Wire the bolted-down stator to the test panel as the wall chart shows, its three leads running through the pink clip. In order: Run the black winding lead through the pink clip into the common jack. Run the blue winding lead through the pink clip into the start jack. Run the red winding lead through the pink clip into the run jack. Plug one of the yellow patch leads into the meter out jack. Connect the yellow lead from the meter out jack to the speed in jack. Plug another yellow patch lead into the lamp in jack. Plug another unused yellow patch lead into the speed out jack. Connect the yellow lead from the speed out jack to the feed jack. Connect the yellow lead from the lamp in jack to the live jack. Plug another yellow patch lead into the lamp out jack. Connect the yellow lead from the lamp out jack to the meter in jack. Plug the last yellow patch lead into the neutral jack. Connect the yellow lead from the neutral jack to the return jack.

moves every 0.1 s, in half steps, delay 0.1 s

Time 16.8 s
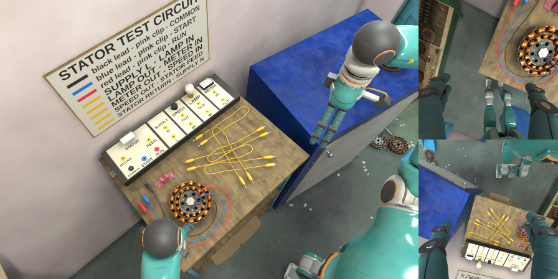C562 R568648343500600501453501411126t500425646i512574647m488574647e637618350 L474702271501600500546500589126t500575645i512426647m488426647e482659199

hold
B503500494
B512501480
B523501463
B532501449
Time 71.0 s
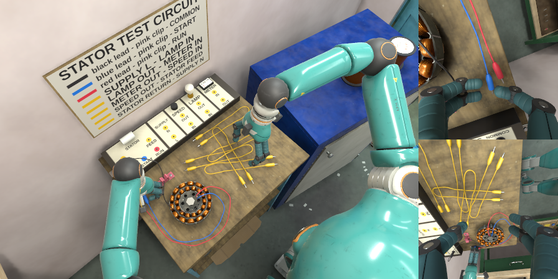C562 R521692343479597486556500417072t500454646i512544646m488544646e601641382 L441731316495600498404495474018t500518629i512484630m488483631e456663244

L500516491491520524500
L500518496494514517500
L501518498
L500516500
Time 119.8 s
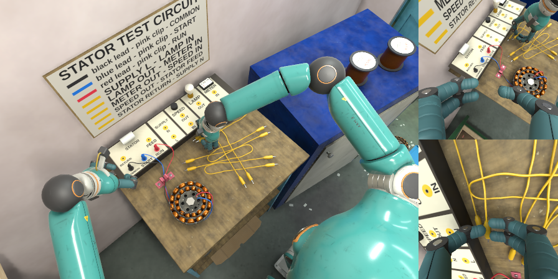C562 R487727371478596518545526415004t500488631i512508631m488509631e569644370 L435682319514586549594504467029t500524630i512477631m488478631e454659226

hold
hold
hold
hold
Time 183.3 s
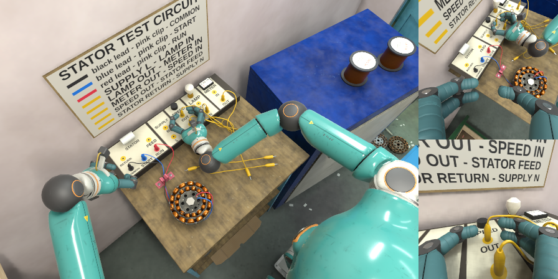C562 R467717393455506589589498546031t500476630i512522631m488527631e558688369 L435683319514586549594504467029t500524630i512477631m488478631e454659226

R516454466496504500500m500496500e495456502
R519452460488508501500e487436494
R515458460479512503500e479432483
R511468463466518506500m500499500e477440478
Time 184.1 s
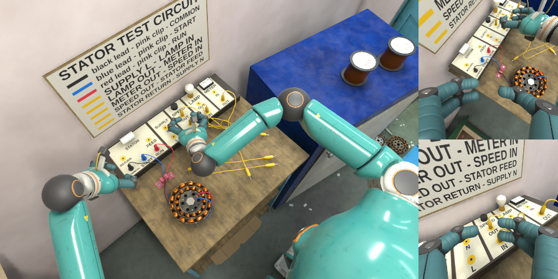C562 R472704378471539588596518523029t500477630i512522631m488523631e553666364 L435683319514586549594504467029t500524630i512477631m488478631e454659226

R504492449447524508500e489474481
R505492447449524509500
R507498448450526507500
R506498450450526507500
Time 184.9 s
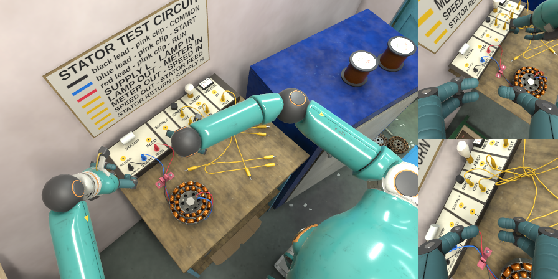C562 R476704354491591540589525463029t500477630i512522631m488523631e549661359 L435682319514586549594504467029t500524630i512477631m488478631e454659226

R504514464454532503500
R505522471453532500500
R504526478454534498500
R501532483457536497500
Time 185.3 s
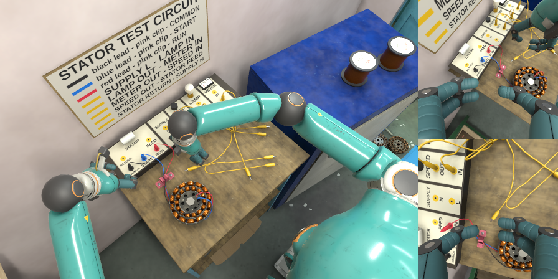C562 R476708347496599511578510439029t500477630i512522631m488523631e549665360 L435683319514586549594504467029t500524630i512477631m488478631e454659226

R502538487458536495500
R502542492461534494500
R502546496468530493500
R501546498478522496500
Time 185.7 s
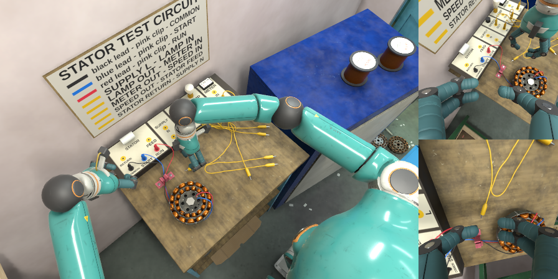C562 R477717343499598478557483420029t500477630i512522631m488523631e551676362 L435683319514586549594504467029t500524630i512477631m488478631e454659226

R501536498487512498500
R500524500494506499500
R500512500498502499500
hold
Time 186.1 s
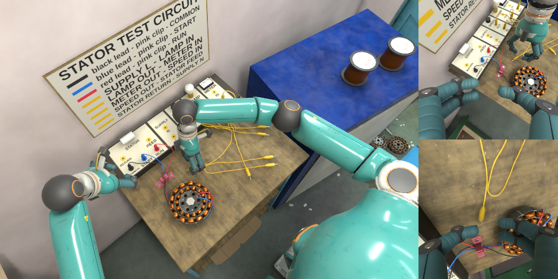C562 R477723343498596472552477418029t500477630i512522631m488523631e551680363 L435682319514586549594504467029t500524630i512477631m488478631e454659226

hold
hold
R502512501512498503500t500505500i500495500m500495500
R505524504521496508500
R506536505526496510500i500495500m500495500
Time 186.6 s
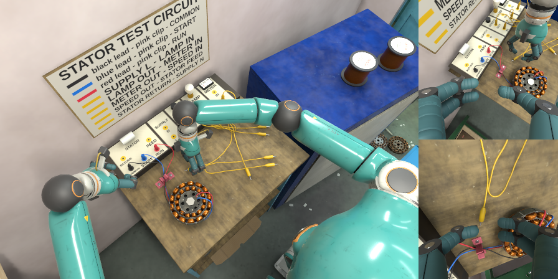C562 R477724343498597476553481417027t500477630i512522631m488522631e552681364 L435683319514586549594504467029t500524630i512477631m488478631e454659226

R506540505529496509500t500500499i500498499m500498499
R505534504522496506500t500506496i500494497m500494497e509504509
R501524503t500500499i500498499m500498499
R500516500t500505497i500494498m500494498
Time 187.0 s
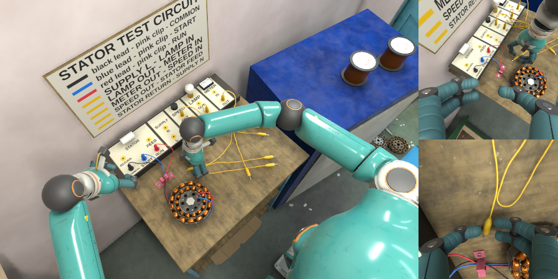C562 R478732345492599494556499417018t500482628i512517630m488517630e555683367 L435683319514586549594504467029t500524630i512477631m488478631e454659226

R501514498t500498503i500502502m500502502
Rt500499502
R500502500
hold
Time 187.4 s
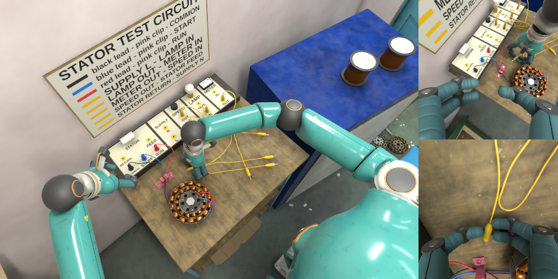C562 R478735345492599494556500417015t500483629i512515630m488515630e555684367 L435683319514586549594504467029t500524630i512477631m488478631e454659226

Ri500502500
Rt500505500i500496500m500496500
Rm500495500
Rt500505500m500495500
Rt500504500i500495500m500495500
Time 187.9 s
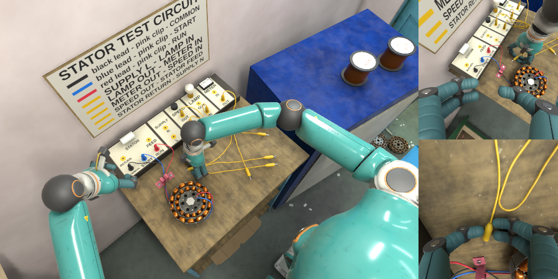C562 R478735345492599494556500417009t500487629i512513630m488513631e555684367 L435683319514586549594504467029t500524630i512477631m488478631e454659226

Ri500495500m500495500
Rt500501498i500498499m500497498
Rt500510493i500491495m500491494
Rt500517488i500486491m500485491
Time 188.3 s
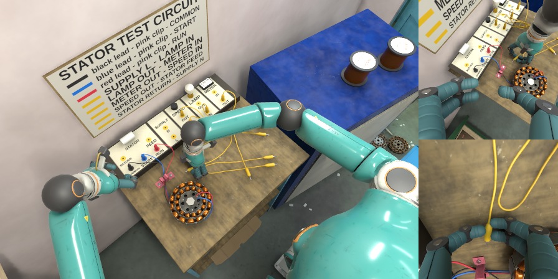C562 R478735345492599494556500417006t500488630i512511631m488511631e555684367 L435682319514586549594504467029t500524630i512477631m488478631e454659226

Rt500519487i500484490m500484490
R500494500i500485491
R500488500
R500476500t500517488i500486492m500485491
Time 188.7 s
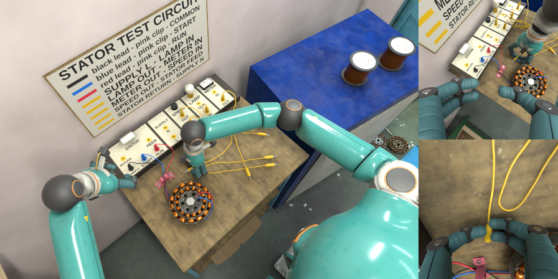C562 R478734345492599494556500417003t500489629i512509630m488510630e555684367 L435683319514586549594504467029t500524630i512477631m488478631e454659226

R500466500t500513491i500489494m500487493
R498464499m500488494
R500474500
R500486500i500489494
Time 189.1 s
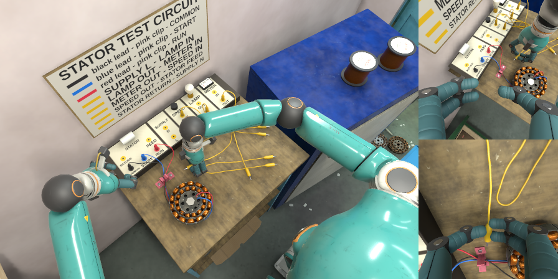C562 R478727345492599494556500417003t500489629i512509630m488510630e555680367 L435682319514586549594504467029t500524630i512477631m488478631e454659226

hold
hold
hold
R500492500504494506500
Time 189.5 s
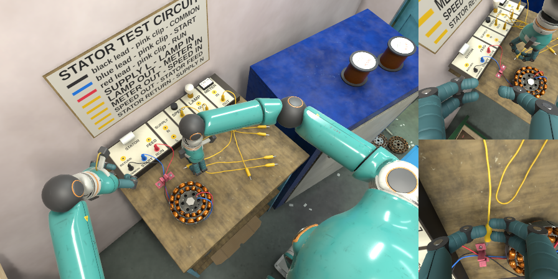C562 R478726345492599494556500417003t500489629i512509630m488510630e555680367 L435683319514586549594504467029t500524630i512477631m488478631e454659226

R500484500508486511500
R501474503514478518500
R498466504519468525500
R497460505524462529500
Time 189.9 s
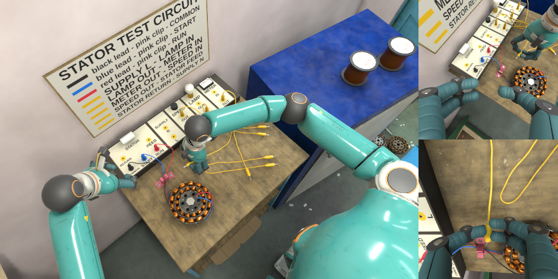C562 R478722345482598501566513426003t500489629i512509630m488510631e557679369 L435683319514586549594504467029t500524630i512477631m488478631e454659226

R494460508526462530500
R490462511528462529500t500514490i500488493m500487492e533480524
R487466514531462528500
R481472517534464527500
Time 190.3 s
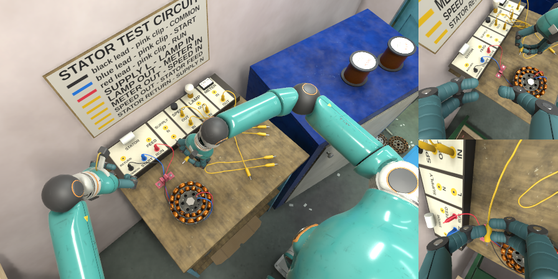C562 R475713347459590512578542453003t500489629i512509630m488510630e564675375 L435682319514586549594504467029t500524630i512477631m488478631e454659226

R474478523534464525500t500515490m500486492
R466482526538466523500
R462488528541468522500t500516489i500487493m500485492
R457494530544470519500t500517488i500486492m500485491
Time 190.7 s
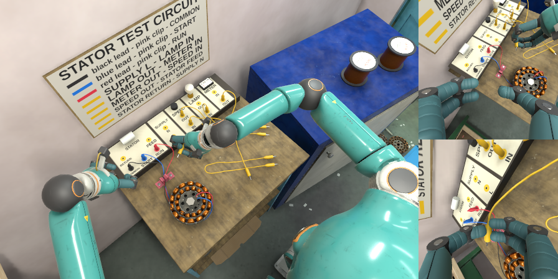C562 R468708353437574523575566493003t500489629i512509630m488510631e569673378 L435683319514586549594504467029t500524630i512477631m488478631e455659226

R452498530545472517500t500518487i500485491m500484490
R449500529547474513500t500519486i500484490m500483489
R448502530549476513500
R448502530551476509500
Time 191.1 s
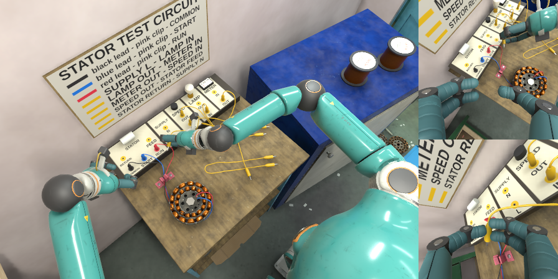C562 R458707359426559532567569528002t500489629i512509630m488510631e567674377 L435683319514586549594504467029t500524630i512477631m488478631e455659226

R449502529552478507500
R450500525553480505500
R452502521554482504500
R456502519554484504500
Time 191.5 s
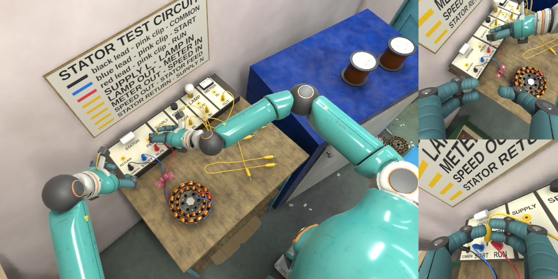C562 R446707366418541539556553563002t500489629i512509630m488510631e563675374 L435683319514586549594504467029t500524630i512477631m488478631e454658226

R460504514555484502500e475494479
R465502512554484499500e474478476
R470500512554484499500e473470474
R479500508552486498500e477480478
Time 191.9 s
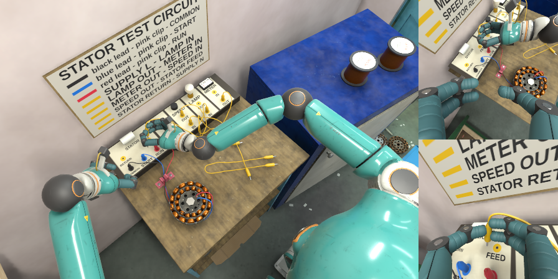C562 R438707369413524542547522585002t500489629i512509630m488510631e557673369 L435682319514586549594504467029t500524630i512477631m488478631e454659226

R484506506548486496500e479482479
R490514502537490498500e485494484
R495520502525494499500
R500528500512496499500
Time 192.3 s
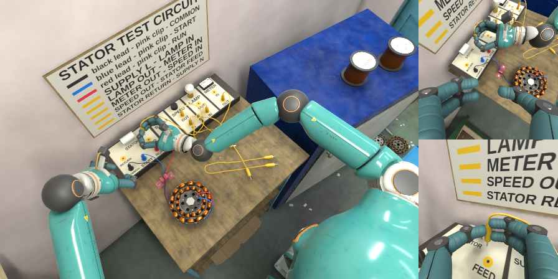C562 R435709369409512540540493592002t500489629i512509630m488510631e553670365 L435682319514586549594504467029t500524630i512477631m488478631e454659226

R501518503504498500500
R500510500
hold
hold
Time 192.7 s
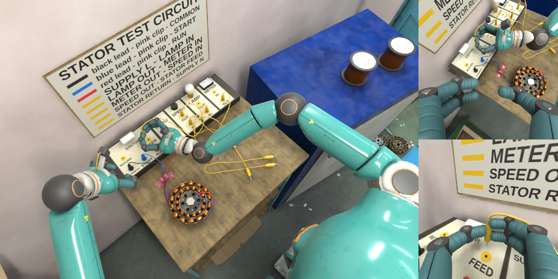C562 R435712370409510539538489592002t500489629i512509630m488510631e553673365 L435683319514586549594504467029t500524630i512477631m488478631e454659226

hold
R503506499
R504510497
R505514498
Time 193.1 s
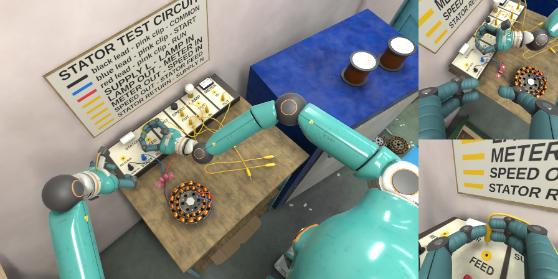C562 R435713369409511539538489592002t500489629i512509630m488510631e553673365 L435683319514586549594504467029t500524630i512477631m488478631e454659226

R504516497
R503518499
R501516498
R500514500
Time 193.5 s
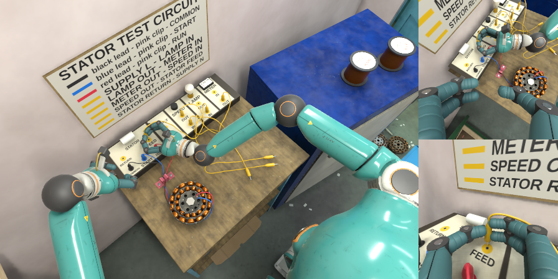C562 R436716369409511539538489592002t500489629i512509630m488510631e553675365 L435683319514586549594504467029t500524630i512477631m488478631e454659226

R500512500
R500512500
R500512500
R500510500500500500500
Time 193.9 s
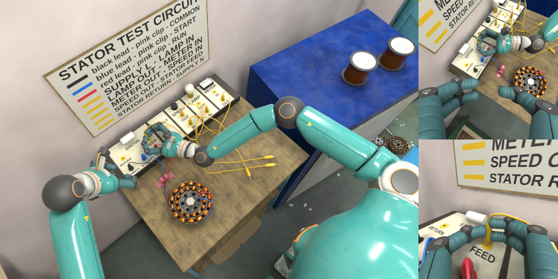C562 R436718369409510540538489592002t500490629i512509630m488510631e552677364 L435682319514586549594504467029t500524630i512477631m488478631e454659226

hold
hold
R502514501
R504518500
R502520501
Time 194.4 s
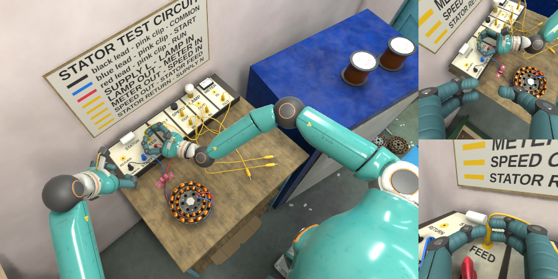C562 R436719369409510540538489592002t500490629i512509630m488510631e552677364 L435682319514586549594504467029t500524630i512477631m488478631e454659226

R502528501
R503534499
R502540501
R502542501
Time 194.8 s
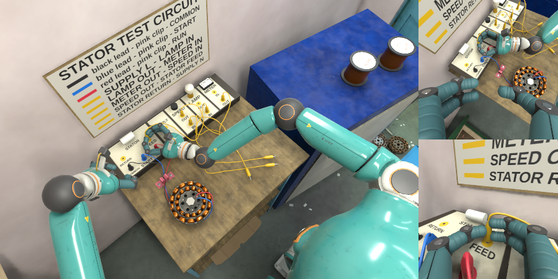C562 R436719369409509540539489591002t500489629i512509630m488510631e552679364 L435682319514586549594504467029t500524630i512477631m488478631e454659226

R502538501
R500534500
R500530500
R500518500
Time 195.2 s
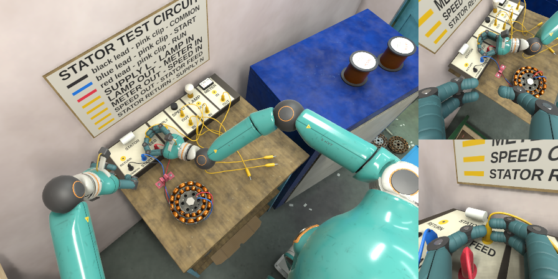C562 R436720369409508540539489591003t500489629i512509630m488510631e552680364 L435682319514586549594504467029t500524630i512477631m488478631e454659226

R502506501
R502502501
R500500500
R499502502
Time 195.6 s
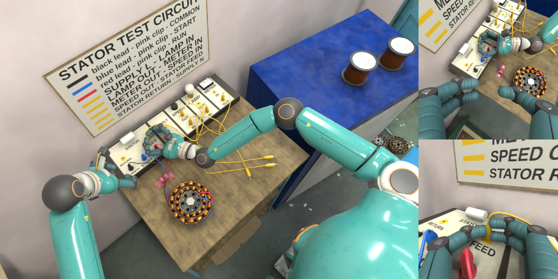C562 R436720369409510539538489592003t500489629i512509630m488510631e552678365 L435683319514586549594504467029t500524630i512477631m488478631e454659226

R499504502t500518487i500485491m500484490
Rt500515490i500488493m500486492
Rt500517488i500486492m500485491
Rt500518487i500485491m500483490
Rt500519485i500484490m500483489
Rt500519486
R500506500t500513490i500490493m500488492
Rt500502497i500500498m500499497
Rt500494499i500507500m500507499
Rt500492501i500508501m500508500
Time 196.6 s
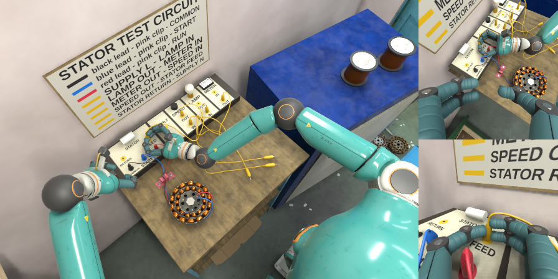C562 R436721369409510540539489592006t500488629i512511629m488511630e552679364 L435682319514586549594504467029t500524630i512477631m488478631e454659226

R499502502t500492501i500508501m500508501
R499492502t500496501m500503501
R505480498t500499500i500501500
R513470495t500501500
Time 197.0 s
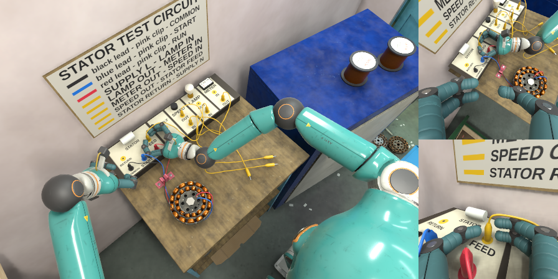C562 R436720369409510539538489592019t500481630i512518630m488518631e552678364 L435682319514586549594504467029t500524630i512477631m488478631e454659226

R525460490
R533450487
R537452487
R536464486
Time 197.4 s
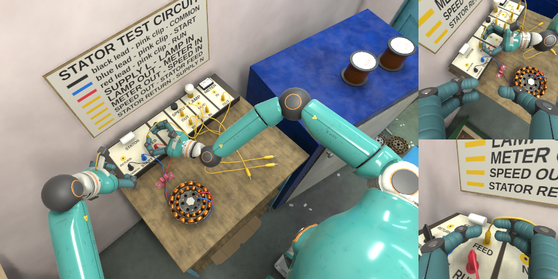C562 R442712367409511539538489592018t500482630i512517631m488517631e556671368 L434683319514586549594503467029t500524630i512477631m488478631e454659226

R523480489
R509496495
Ri500501500
hold
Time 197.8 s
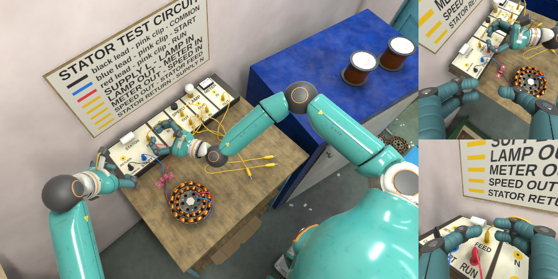C562 R446708365409510539538489592018t500482630i512516630m488517631e559667370 L435683319514586549594504467029t500524630i512477631m488478631e454659226

hold
hold
hold
R501502498
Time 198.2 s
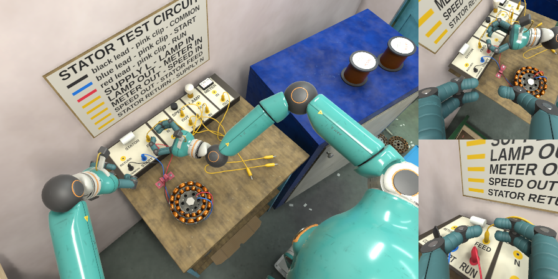C562 R446708365409510539538489592018t500482630i512517630m488517631e559667370 L435683319514586549594504467029t500524630i512477631m488478631e454659226

hold
hold
hold
R501498498491498505500t500494500i500507500m500505500
R505494498482496509500i500508500
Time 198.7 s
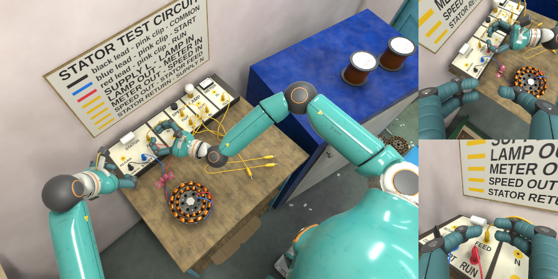C562 R446708365409510539538489592018t500482630i512517630m488517631e559667370 L435683319514586549594504467029t500524630i512477631m488478631e454659226

R513492500472492513500i500508500
R519488498462486515500i500506500
R529488494453482515500m500501500
R540488490449480513500i500499500
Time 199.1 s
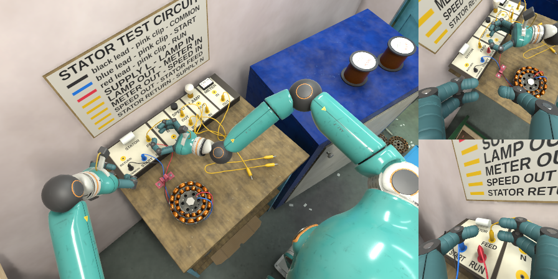C562 R448707364406510532533511594030t500476630i512525631m488522631e565670375 L435683319514586549594504467029t500524630i512477631m488478631e454659226

R550492488449478509500i500497500
R555494487449476504500i500496500
R560494486449474500500
R565494485450474498500
